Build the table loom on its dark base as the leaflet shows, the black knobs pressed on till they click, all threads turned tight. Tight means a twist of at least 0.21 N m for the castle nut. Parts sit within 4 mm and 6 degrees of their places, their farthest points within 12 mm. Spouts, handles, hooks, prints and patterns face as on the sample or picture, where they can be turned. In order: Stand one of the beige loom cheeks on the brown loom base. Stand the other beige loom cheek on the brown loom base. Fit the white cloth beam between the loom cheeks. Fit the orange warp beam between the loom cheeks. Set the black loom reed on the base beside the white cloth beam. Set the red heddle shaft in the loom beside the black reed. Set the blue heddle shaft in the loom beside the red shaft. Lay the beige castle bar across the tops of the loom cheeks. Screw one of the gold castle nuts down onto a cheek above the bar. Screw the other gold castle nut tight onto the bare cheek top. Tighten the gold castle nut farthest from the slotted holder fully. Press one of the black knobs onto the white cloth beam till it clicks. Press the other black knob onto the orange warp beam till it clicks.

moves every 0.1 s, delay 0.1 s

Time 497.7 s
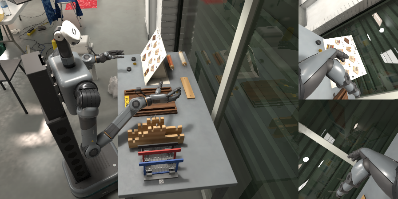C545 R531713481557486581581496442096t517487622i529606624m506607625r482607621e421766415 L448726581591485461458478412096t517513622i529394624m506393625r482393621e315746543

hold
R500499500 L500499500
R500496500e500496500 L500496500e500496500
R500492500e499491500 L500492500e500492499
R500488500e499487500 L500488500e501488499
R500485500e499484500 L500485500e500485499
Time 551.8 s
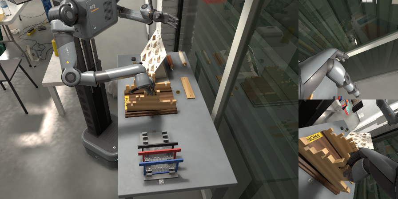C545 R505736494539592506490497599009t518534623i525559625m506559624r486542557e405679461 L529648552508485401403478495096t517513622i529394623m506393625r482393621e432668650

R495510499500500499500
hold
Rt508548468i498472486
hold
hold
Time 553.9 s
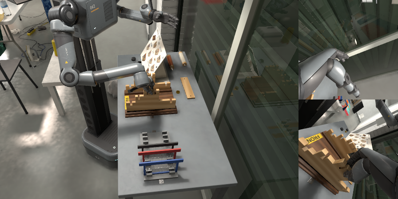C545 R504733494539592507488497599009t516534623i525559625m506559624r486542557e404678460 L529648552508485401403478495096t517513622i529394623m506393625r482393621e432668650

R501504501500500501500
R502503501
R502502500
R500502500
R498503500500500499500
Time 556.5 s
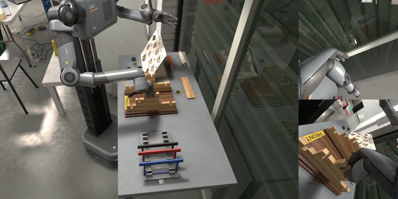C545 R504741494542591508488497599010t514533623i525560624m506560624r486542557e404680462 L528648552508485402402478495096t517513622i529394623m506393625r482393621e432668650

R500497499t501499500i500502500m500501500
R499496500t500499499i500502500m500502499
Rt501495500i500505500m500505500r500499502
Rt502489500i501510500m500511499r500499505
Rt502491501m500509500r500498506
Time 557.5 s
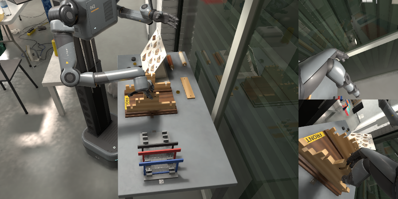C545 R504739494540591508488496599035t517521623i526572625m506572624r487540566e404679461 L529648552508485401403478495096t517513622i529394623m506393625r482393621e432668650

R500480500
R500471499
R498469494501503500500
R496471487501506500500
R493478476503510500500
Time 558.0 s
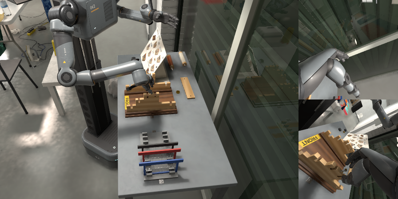C545 R503726492541591507491496600035t517521623i526572625m506572624r487540566e402677458 L529648552508485401403478496096t517513622i529394623m506393625r482393621e432668650

R490485466504514501500
R489491460505516501500
R489494459505516500500
R489496459504516500500
R488495460504517501500e479498502
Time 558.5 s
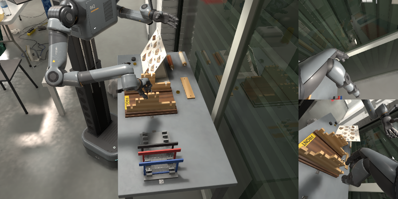C545 R498719472542591503519488597035t517521623i526572625m506572624r487540566e390674455 L528648552508485401403478496096t517513622i529394623m506393625r482393621e432668650

R488495460505517501500
R489495461505516500500
R489495460504516500500
R489495461504516501500
R491495467503513501500
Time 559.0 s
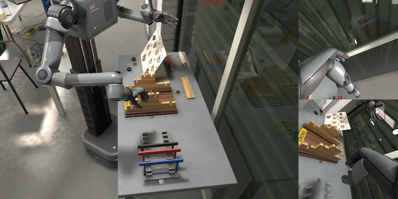C545 R491716450541591498548480585035t517521623i526572625m506572624r487540566e380672456 L528648552508485401403478496096t517513622i529394623m506393625r482393621e432668650

R493496475503510500500
R496497486501506500500
hold
hold
R501500501500500500500
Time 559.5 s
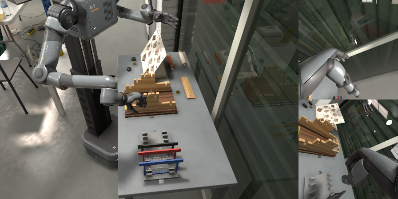C545 R489715440540592496559478578035t517521623i526572625m506572624r487540566e376671456 L528648552508485401403478495096t517513622i529394623m506393625r482393621e432668650

R501501500
R500505500e501505500 L500505500e501505501
R500512500e500512500 L500512500e501512501
R500516500e500516500 L500516500e501516501
R500513500e500514500 L500513500e501514501
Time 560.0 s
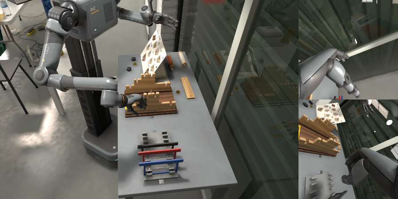C545 R489719441540592496559478578035t517521623i526572625m506572624r487540566e376674456 L528652552508485401403478495096t517513622i529394623m506393625r482393621e432670650

R500506500 L500506500
hold
hold
hold
hold
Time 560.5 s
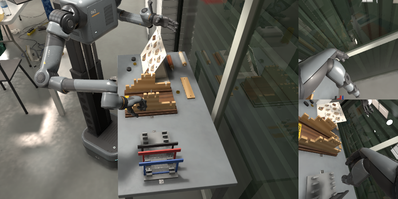C545 R489721441540592496559478578035t517521623i526572625m506572624r487540566e376677456 L528654552508485401403478495096t517513622i529394623m506393625r482393621e432674650

hold
Lr500502500
Lr502520501
Lr504551488
Lr505562459
Lr503543450
hold
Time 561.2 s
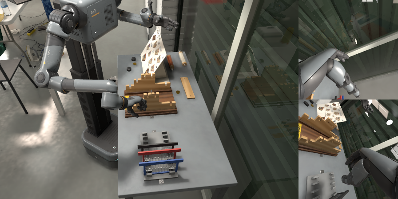C545 R489721441540592496559478578035t517521623i526572625m506572624r487540566e376677456 L528654552508485401403478495096t517513622i529394623m506393625r487454595e432674650

Lr500502485
Lr500501494
Lr500499495
L501500501499500501500
L504499504496499504500
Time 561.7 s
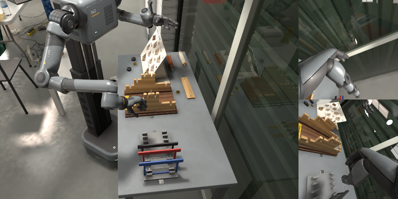C545 R489721441540592496559478578035t517521623i526572625m506572624r487540566e376677456 L529654552508485402403478496096t517513622i529394623m506393625r487460567e432674650

L508498509492498508500
L513497514488497512500
L518497519483495517500e504495507
L522499524479494521500e505493508
L527501530475492524500
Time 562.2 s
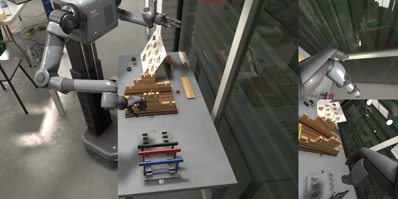C545 R489721440540592496559478578035t517521623i526572625m506572624r487540566e376677456 L536652559520466408411455498096t517513622i529394623m506393625r487459567e433673651

L531504536471491527500
L533508542467489530500
L535514547464487533500
L536520552460486534500
L534528557457483535500
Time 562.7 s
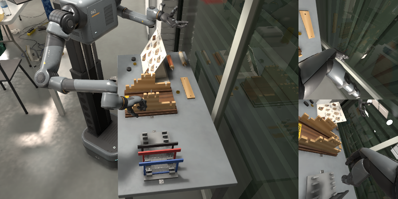C545 R489721440540592496559478578035t517521623i526572625m506572624r487540566e376677456 L556656583563443446447419524096t517513622i529394623m506393625r487459567e435669655

L531535559454481536500
L526542559452479536500
L519547559451476536500e507489509
L512550556450474535500e507487510
L505552550450471534500e507489509
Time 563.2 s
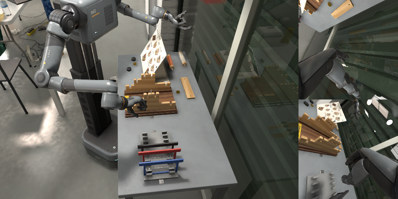C545 R489721440540592496559478578035t517521623i526572625m506572624r487540566e376677456 L572679618597487518477443579096t517513622i529394623m506393625r487459567e437665659

L497552544451469533500e507490508
L491549537452468531500e506489508
L486544530453467529500e506489507
L483539522455466528500e506490506
L481534515459466527500e507490506
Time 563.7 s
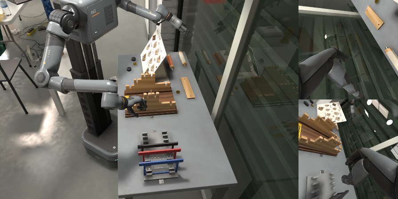C545 R489721441540592496559478578035t517521623i526572625m506572624r487540566e376677456 L567709641558571541441502581096t517513622i529394623m506393625r487459567e441659663

L481528510462467525500e507491506
L482521505465468523500e506492505
L483515502469470522500e505492504
L485510499473472520500e505492504
L487508498477475517500e505493504
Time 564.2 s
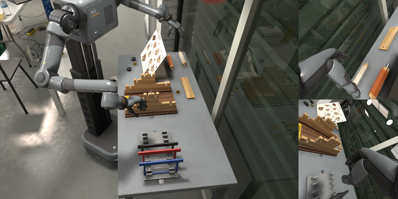C545 R489721441540592496559478578035t517521623i526572625m506572624r487540566e376677456 L555723644503600498404504527096t517513622i529394623m506393625r487459567e444654666

L490505497481479515500e504494503
L493502497484483513500e504495502
L495501497487486510500e503496502
L496500497491490507500e502498501
L497500499495494505500e501498501
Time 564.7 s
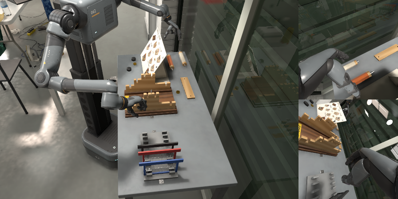C545 R489721441540592496559478578035t517521623i526572625m506572624r487540566e376677456 L550725641486593466401484495096t517513622i529394623m506393625r487459567e446651668

hold
L500500500
hold
hold
L505507502t500496501i500503501m500504500
L511515505t500491502i499509501m500509500
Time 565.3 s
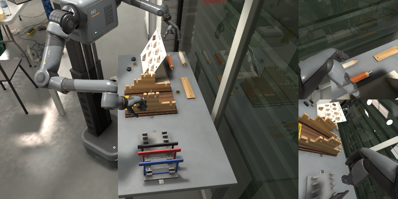C545 R489721441540592496559478578035t517521623i526572625m506572624r487540566e376677456 L550725641484591461403479491096t517513622i529394624m506393625r487459567e447651668

L519527508t500489501i499511501m500512500
L526536512t500488501i499512500m500512500
L529540513t500488500i499511500m500512500
L529541513t500495500i500501500m500502500
L527540513500499499500t500485500i500507500m500507499r500500499
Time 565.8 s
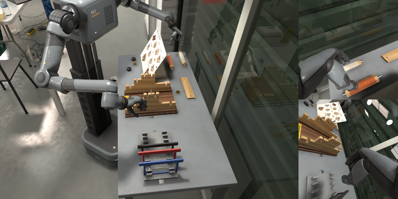C545 R489721441540592496559478578035t517521623i526572625m506572624r487540566e376677456 L560741646484590461403479491072t517498624i528410625m506409625r487460567e460660664

L526538513t500498500i500502500m500502500r500501500
L525535512t500497500i500504500m500505500
L522530510t500490499i500505500m500506500r500500499
L515522507t502469494i499515499m500515497r500500498
L509513505t500497500i500502500m500503500r500499500
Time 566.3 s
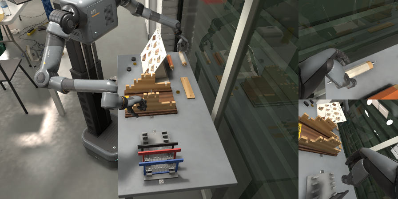C545 R489721441540592496559478578035t517521623i526572625m506572624r487540566e376677456 L575762652484590460403479491051t517484624i527417625m506417624r487460566e481671650

L504506503t499512501i500496500m500496501
L500503501r500500502
hold
L500500501t500504500
Lm500499500
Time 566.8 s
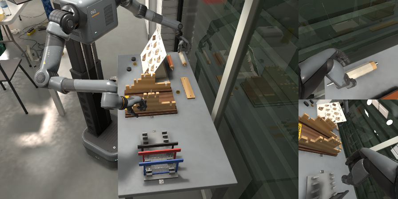C545 R489721441540592496559478578035t517521623i526572625m506572624r487540566e376677456 L577765653484591461403479491056t516490624i527416625m506417625r487460567e487673645

hold
L500500500t500497500i500503500m500503500
L500503499t501494500r500500499
L500506497t502476497i499511499m500511498r500500498
L500511494t500499500i500501500m500501500r500499500
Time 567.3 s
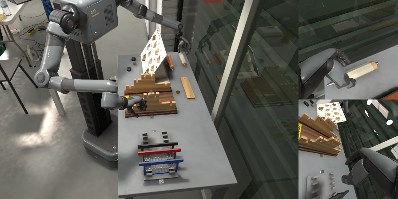C545 R489721441540592496559478578035t517521623i526572625m506572624r487540566e376677456 L577766653484591461403479491051t517486624i527419625m506419625r487460567e488673645

L500515493i500499500m500499500r500500501
L500518493501500499500r500500501
L500518492t500504500
L500514494
L500509496
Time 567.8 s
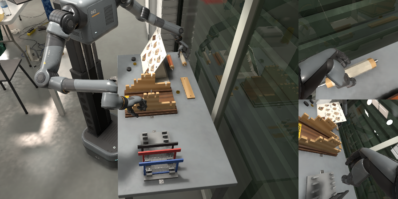C545 R489721441540592496559478578035t517521623i526572625m506572624r487540566e376677456 L577774649485591462403480491050t517486624i527420625m506420624r487460567e492676638

L500504498
L500501500
hold
L500500500500501500500t500496500i500503500m500502500
L500500500t500491500i499508500m500508500
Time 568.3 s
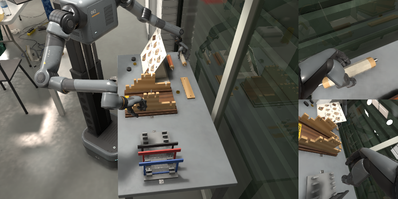C545 R489721441540592496559478578035t517521623i526572625m506572624r487540566e376677456 L576776648484591462403480491050t517486624i527420625m506420624r487460567e494676636

Lt500488500i499512500m500512500
Lt500488500i499512500m500512500
Lt500499500i499512500m500505500
Lt501489497i500504499m500504498r500500499
Lt503466488i499513495m500513494r500500497
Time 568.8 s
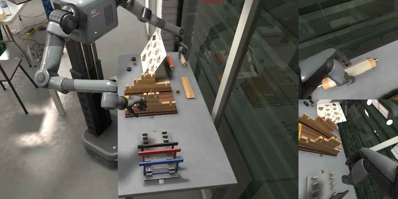C545 R489721441540592496559478578035t517521623i526572625m506572624r487540566e376677456 L577776648484591462402480492034t517481625i525432626m506430625r487460567e495676635

Lt507448475i498521491m500521490
Lt508447471i498526489m500525488r500500497
Lt508448472i498529489m500527488r500500497
Lr500500497
Lm500528487r500500497
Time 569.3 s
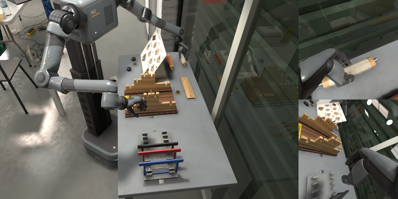C545 R489721441540592496559478578035t517521623i526572625m506572624r487540566e376677456 L577776648484591462402480492030t516476623i526430625m506429624r487460562e495676635

Lr500500497
L500498500
L499490500r500499498
L498480498500501500500
L492468491500506500500
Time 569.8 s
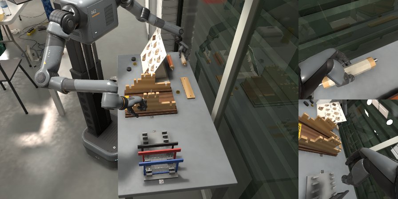C545 R489721440540592496559478578035t517521623i526572625m506572624r487540566e376677456 L577773648484591462402480492030t516476623i526430625m506429624r487459558e492676638

L486458482500511500500r500499498
L483454478500514500500e472478534
L483453476500515501500
L483454476499516501500
L483454476499516501500
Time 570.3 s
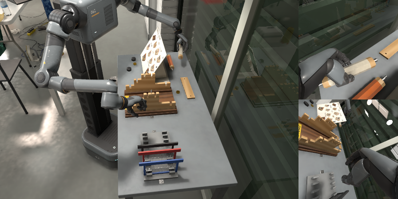C545 R489721441540592496559478578035t517521623i526572625m506572624r487540566e377677456 L569750638476592468403479513030t516476623i526430625m506429624r487458556e476667656

L484453477500515500500
L484453477499515500500
L483453477499516501500
L483453477499516501500
L484453477500515500500
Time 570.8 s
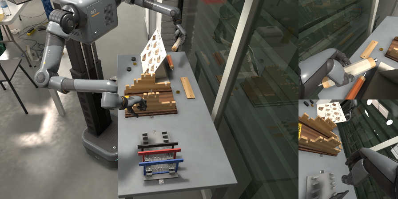C545 R489721441540592496559478578035t517521623i526572625m506572624r487540566e376677456 L559725626467591476411479541030t516476623i526430625m506429624r486458556e469655665

L484453478500515500500
L484453478499516501500e501482506
L484453478499516501500
L484453477500515501500
L484453477500515500500
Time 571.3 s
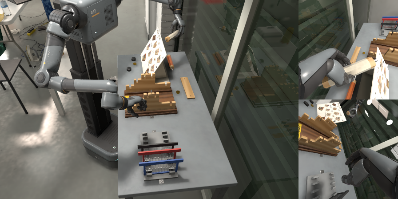C545 R489721441540592496559478578035t517521623i526572625m506572624r487540566e376677456 L550700614462591486426479564030t516476623i526430625m506429624r486458556e468645668

L483453478499516500500
L483455478499516501500
L483462477500516501500e514489499
L483471475500516501500e516488498
L482482474499517501500
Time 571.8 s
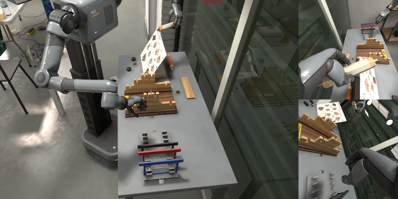C545 R489721441540592496559478578035t517521623i526572625m506572624r487540566e376677456 L540677601459591499448478583030t516476623i526430625m506429624r486458556e472640669

L481491473499518500500
L479496473500518500500
L478498473500518501500
L478499473500518501500
L479500472499518500500e520485493
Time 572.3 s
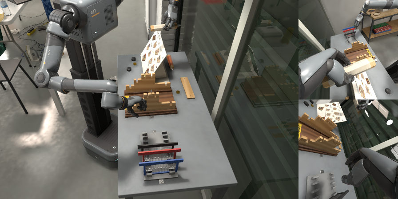C545 R489721441540592496559478578035t517521623i526572625m506572624r487540566e376677456 L528674586460591513479478595030t516476623i526430625m506429624r487458556e481636666

L479500472499518500500e522479491
L479499472500518500500e525477489
L479499472500518500500
L478500473499518501500
L480500476499516501500e523473482
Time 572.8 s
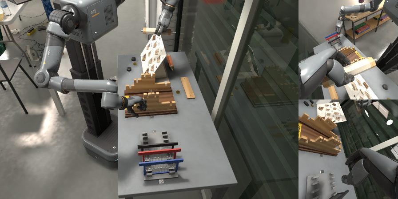C545 R489721441540592496559478578035t517521623i526572625m506572624r487540566e376677456 L517674571467591526514477596030t516476623i526430625m506429624r486458556e494624660

L483499478499514500500t510449472i498530488r500499500e523499483
L488499483499511500500e519517488
L494499491e511512492
hold
hold
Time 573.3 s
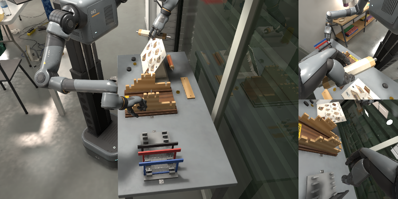C545 R489721440540592496559478578035t517521623i526572625m506572624r487540566e376677456 L510674563473591532533478592029t518476623i526430625m506429624r486457556e504622653

hold
L491500489500508500500
L482500477500516500500
L479499471500519500500
L479499471500518500500
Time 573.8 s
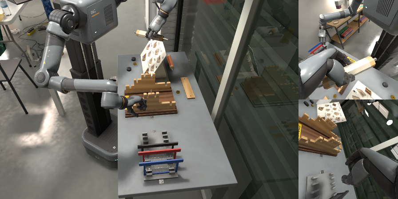C545 R489721441540592496559478578035t517521623i526572625m506572624r487540566e376677456 L505674557478591536547478586029t518476623i526430625m506430624r486457556e510630648

L478499472500518500500
L477499473499518500500
L478499473499518500500
L478499473499518500500
L479499473500518500500
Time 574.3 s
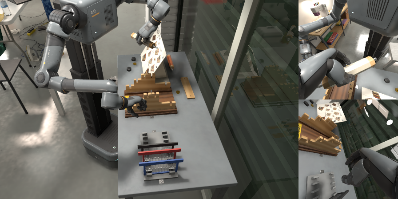C545 R489721441540592496559478578035t517521623i526572625m506572624r487540566e376677456 L493674541491591542573477564029t518476623i526430625m506430624r486457556e523645624

L479500473500518501500
L478500473499518501500
L477499473499518500500e505496451
L477498474500518500500e505487453
L478500475500518501500t507449472e500490454
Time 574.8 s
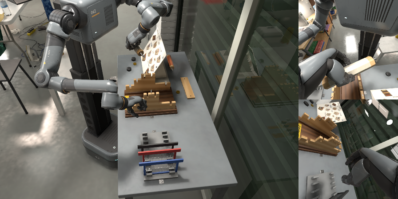C545 R489721440540592496559478578035t517521623i526572625m506572624r487540566e376677456 L481674526506590543591477534029t518476623i526430625m506430624r486457556e528648596

L481506477499516501500e496495460
L484513480499513500500e497492470
L489525486499509500500e496498480
L493536492499505501500e494510491
L497544497
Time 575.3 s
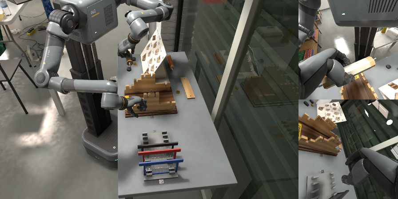C545 R489721440540592496559478578035t517521623i526572625m506572624r487540566e376677456 L472683515517590540597478510029t517476623i526430625m506430624r486457556e526644576

L499549500
L499552501
L499552500
L500552500
L499552500
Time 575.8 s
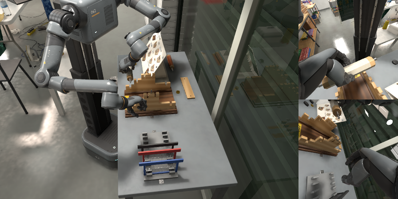C545 R489721441540592496559478578035t517521623i526572625m506572624r487540566e376677456 L472711515517590540597478510029t517476623i526430625m506430624r486457556e522655577

L499552500e486524500
L499552500
L499551500
L500548500
L500538500
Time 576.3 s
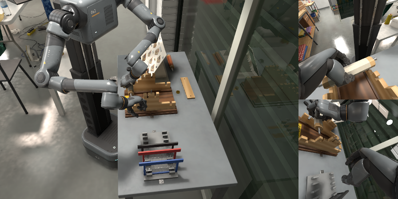C545 R489721441540592496559478578035t517521623i526572625m506572624r487540566e376677456 L472738515517590540597478509029t517476623i526430625m506430624r486457556e514667576

L499526500
L500515500
L499509500
L500505500
L500502500
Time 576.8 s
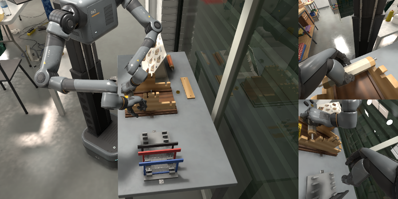C545 R489721440540592496559478578035t517521623i526572625m506572624r487540566e376677456 L472752515517590539597478509030t517476623i526430625m506430624r486457556e510672575

hold
hold
L501499498
L501500496501501500500
L500503496
L500506496501502501500t506449473
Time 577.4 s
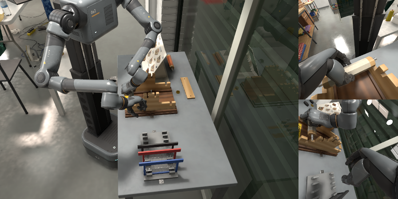C545 R489721441540592496559478578035t517521623i526572625m506572624r487540566e376677456 L472752514517590539597477508030t517476623i526430625m506430624r486457556e509672574

L500510498
L499513499500500500500
L499512500
L500509500
L500506501
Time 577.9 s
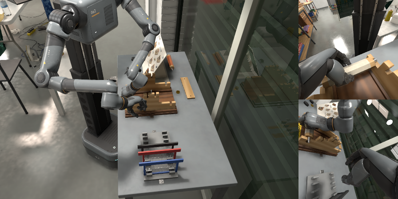C545 R489721440540592496559478578035t517521623i526572625m506572624r487540566e376677456 L472758513517590540597478507030t516476623i526430625m506429624r486457556e506674571

hold
L500500500
hold
L500500500
L500503500499501500500
L500506500
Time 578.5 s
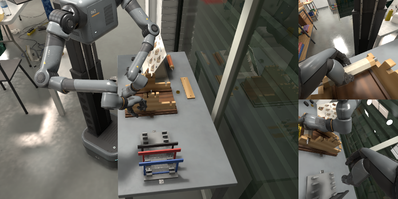C545 R489721440540592496559478578035t517521623i526572625m506572624r487540566e376677456 L472760513517590540597478507029t516476623i526430625m506429625r486457556e505675570

L500508500t509449473
L500509500500500500500t506459483i498523492m500522491
Lt501485497i499508499m500508498
Lt499500500i500499500m500499500
Lt499501500i500499500m500498500
